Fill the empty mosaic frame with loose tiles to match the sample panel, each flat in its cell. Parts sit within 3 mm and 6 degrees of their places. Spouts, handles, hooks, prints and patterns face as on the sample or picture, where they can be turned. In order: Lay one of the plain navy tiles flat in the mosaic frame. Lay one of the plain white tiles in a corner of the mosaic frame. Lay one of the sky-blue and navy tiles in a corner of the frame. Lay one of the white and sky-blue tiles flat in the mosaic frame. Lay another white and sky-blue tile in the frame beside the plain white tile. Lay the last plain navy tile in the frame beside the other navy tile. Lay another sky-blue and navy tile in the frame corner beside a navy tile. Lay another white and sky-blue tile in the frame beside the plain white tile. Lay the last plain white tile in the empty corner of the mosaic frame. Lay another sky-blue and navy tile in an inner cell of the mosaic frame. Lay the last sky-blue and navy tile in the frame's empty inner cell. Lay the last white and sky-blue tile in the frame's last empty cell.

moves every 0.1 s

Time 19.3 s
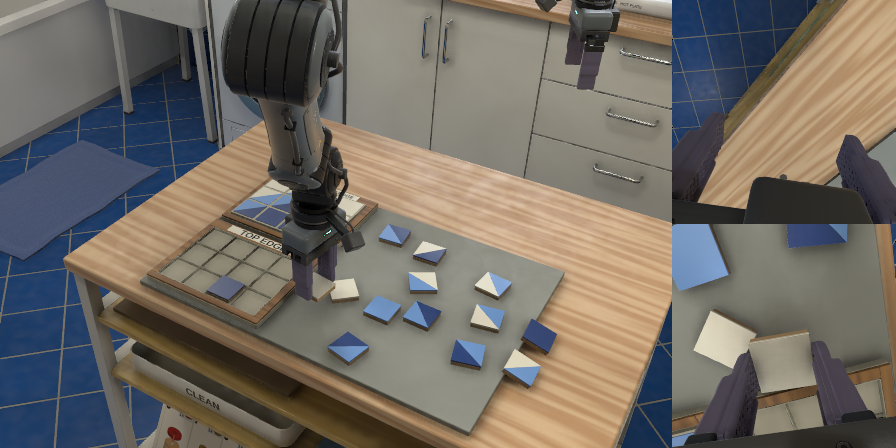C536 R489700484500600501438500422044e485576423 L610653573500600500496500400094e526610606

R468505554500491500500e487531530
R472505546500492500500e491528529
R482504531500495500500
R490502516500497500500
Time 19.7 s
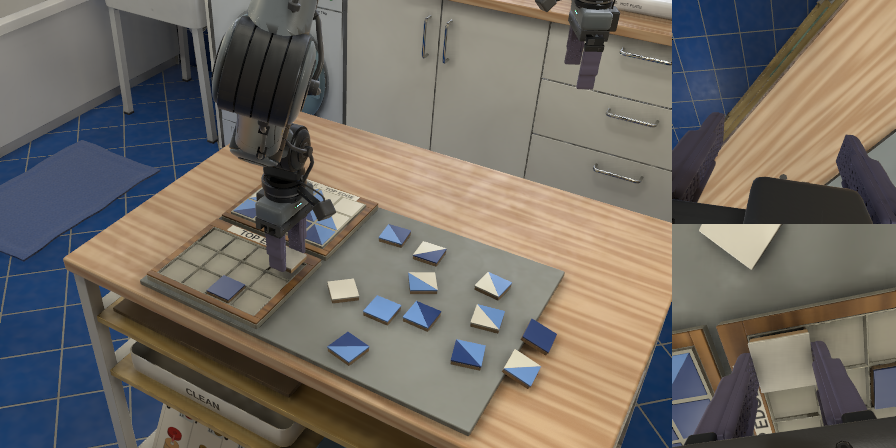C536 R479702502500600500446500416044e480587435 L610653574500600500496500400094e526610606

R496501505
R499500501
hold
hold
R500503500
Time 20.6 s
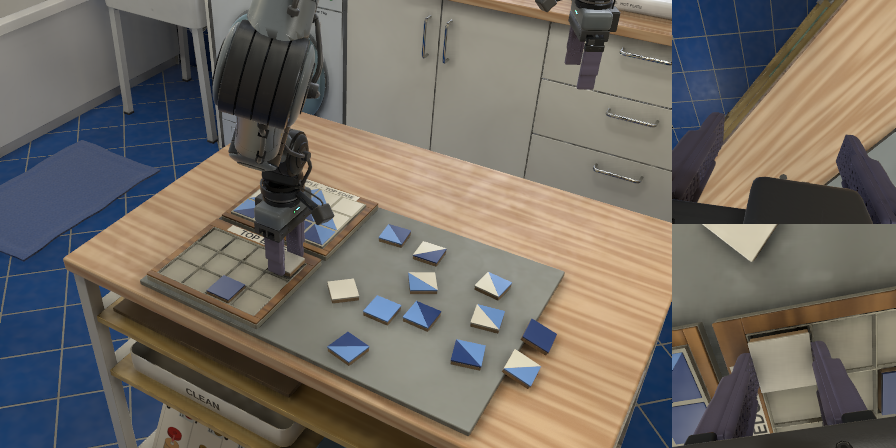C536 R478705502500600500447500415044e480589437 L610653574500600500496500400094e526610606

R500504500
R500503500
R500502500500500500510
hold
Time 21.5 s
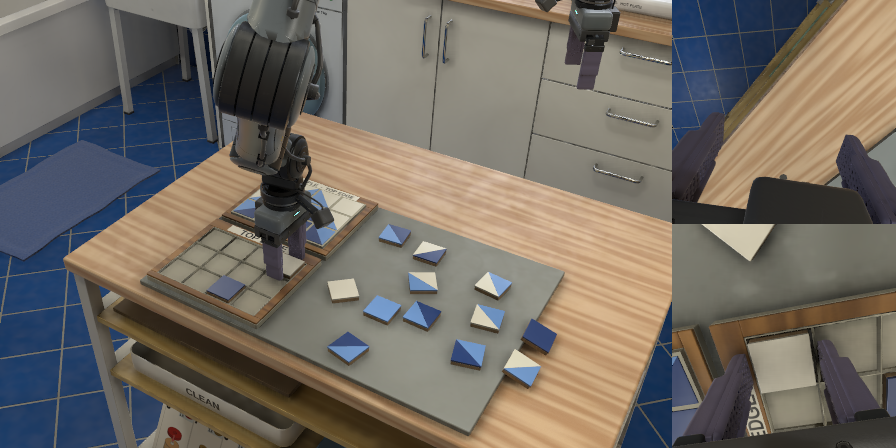C536 R478707502500600500447500415054e480590438 L610653574500600500496500400094e526610606

R501496500500500500506
R504492498
R510488494
R526488486
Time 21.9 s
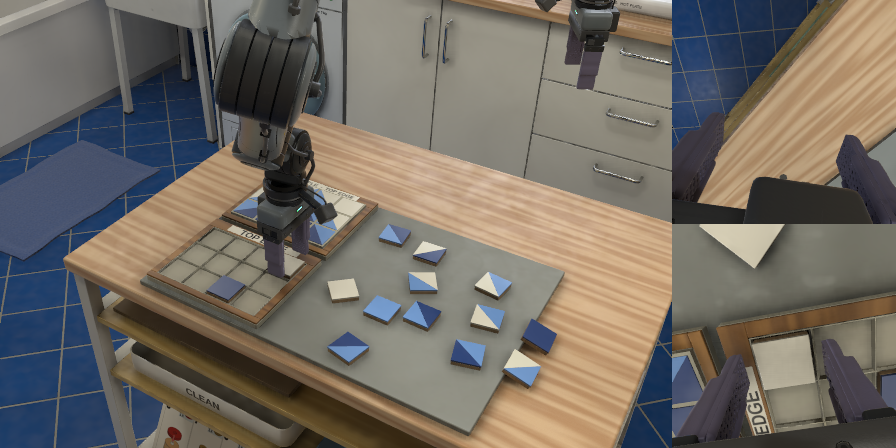C536 R480704501500600500447500415060e481588435 L610653574500600500496500400094e526610606

R542490478500501500500
R556495472
R561499469500501500500
R564502468
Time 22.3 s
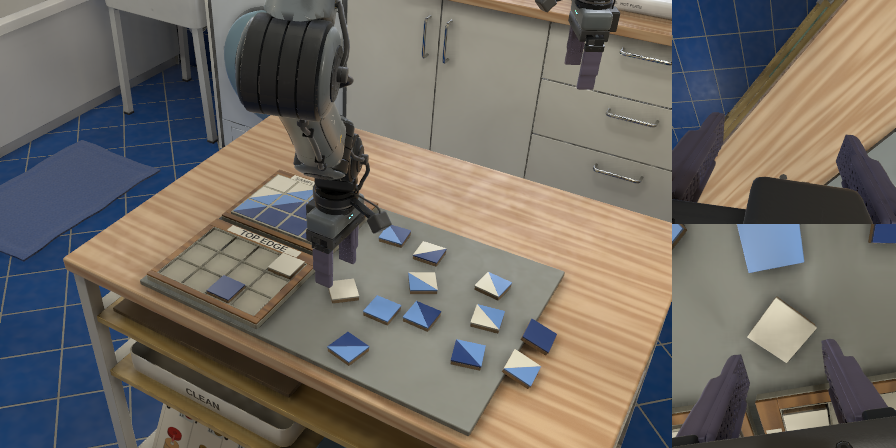C536 R503701490500600500446500416060e489582427 L610653574500600500496500400094e526610606

R563504468
R558505470500501500500
R550504474
R534503482
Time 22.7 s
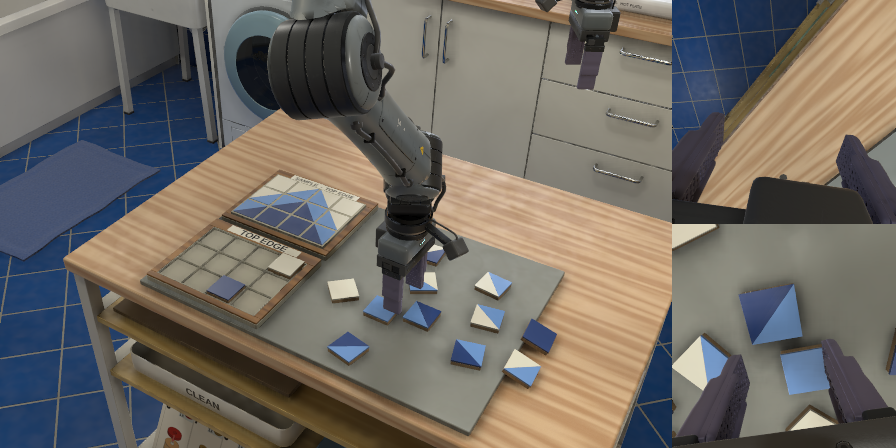C536 R528703477500600500445500417060e497581425 L610653574500600500496500400094e526610606

R518502491
R505501497
hold
hold
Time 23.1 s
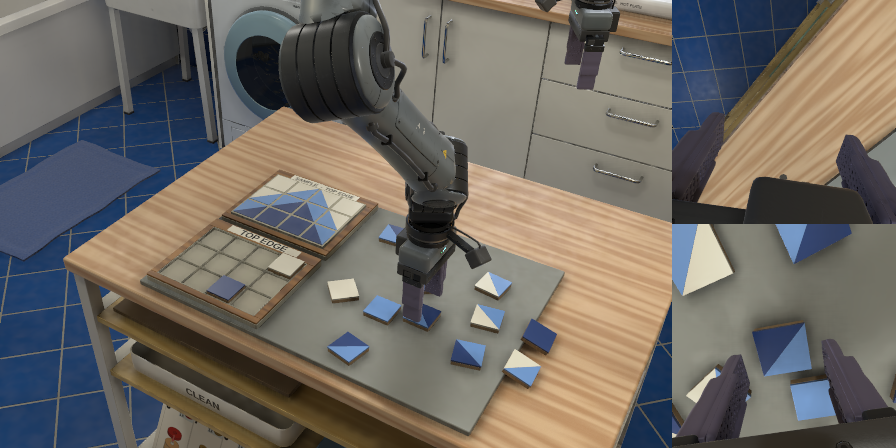C536 R533703474500600500445500417060e499582425 L610653574500600500496500400094e526610606

R500504500
R500508500
R501510501
R500511501
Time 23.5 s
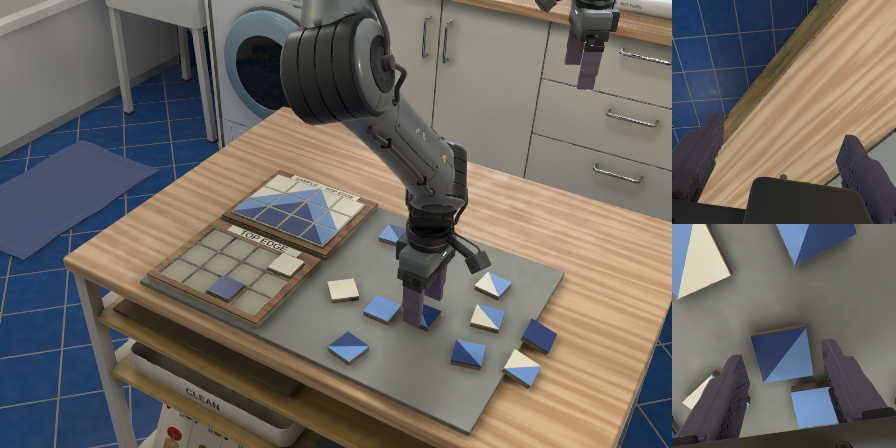C536 R533706474500600500445500417060e500583427 L610653574500600500496500400094e526610606

R500509500
R499506500500500500480
R500504500
hold
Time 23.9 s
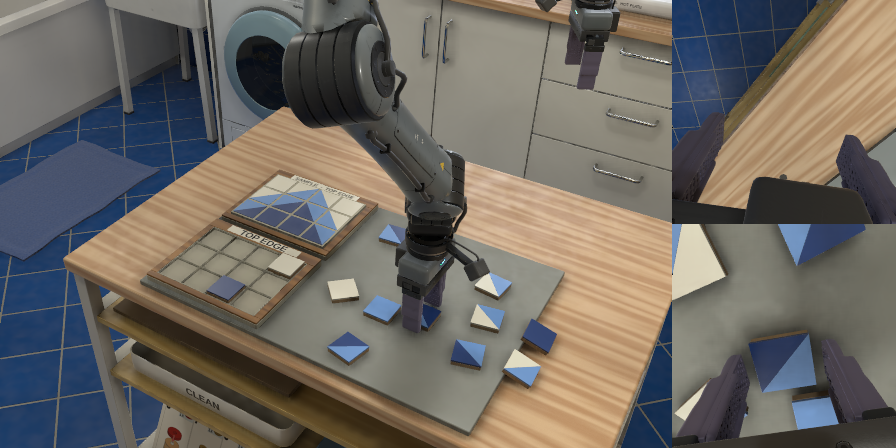C536 R533709474500600500445500417056e500585428 L610653574500600500496500400094e526610606

hold
hold
hold
R500500499500500500495
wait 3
R500497500
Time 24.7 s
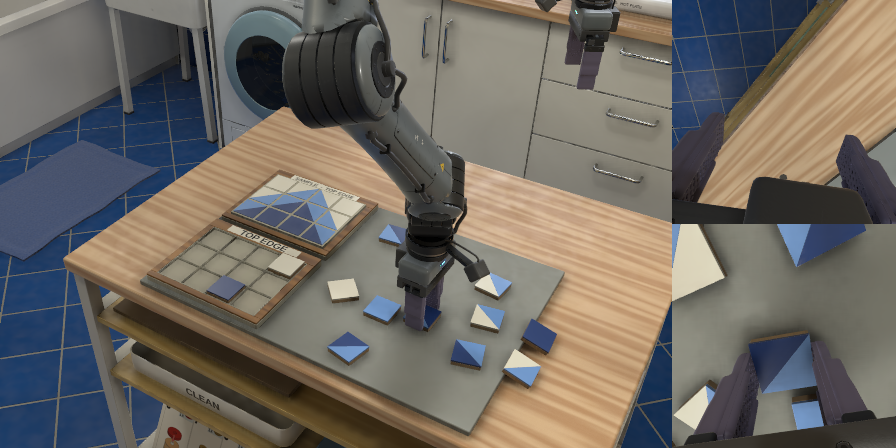C536 R533709474500600500445500417044e500585428 L610653574500600500496500400094e526610606

R499494500
R496487501500502500500
R490480503500505500500
R473480507500512500500
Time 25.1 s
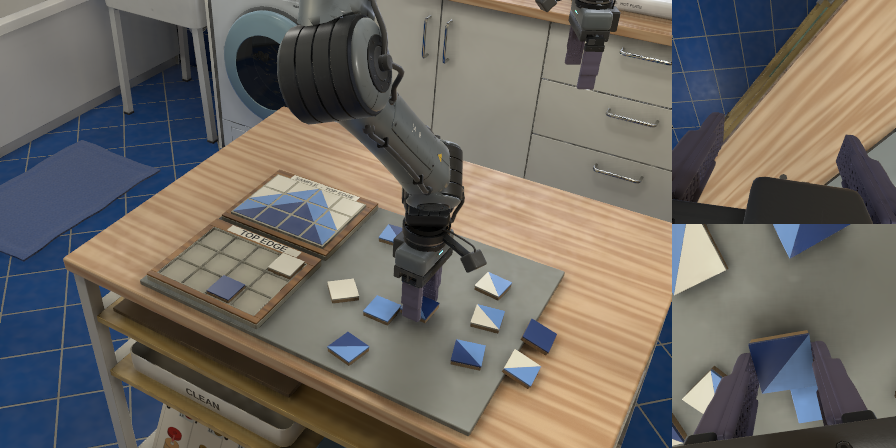C536 R531704475500600500442500419044e498582425 L610653574500600500496500400094e526610606

R456484512500519500500
R443491516500524500500
R437496517500528500500
R435499517500529500500
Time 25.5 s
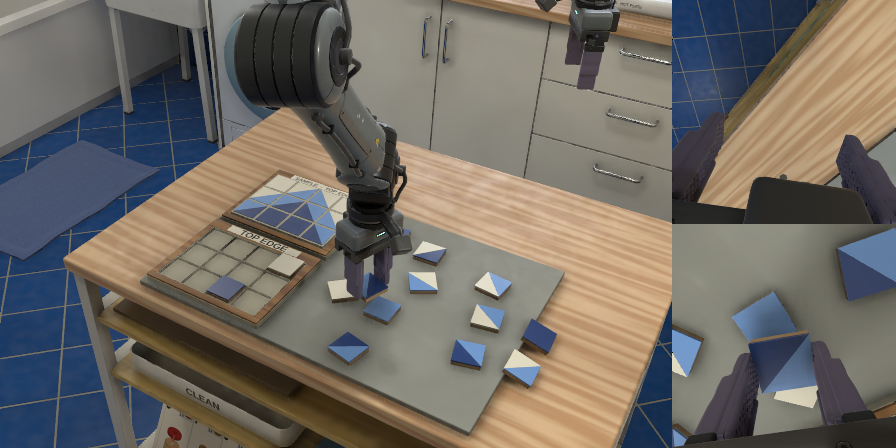C536 R512699480500600500421500439044e487577424 L610653574500600500496500400094e526610606

R434500517500529500500
R435500518500529500500
R435500518500529500500
R435501517500529500500
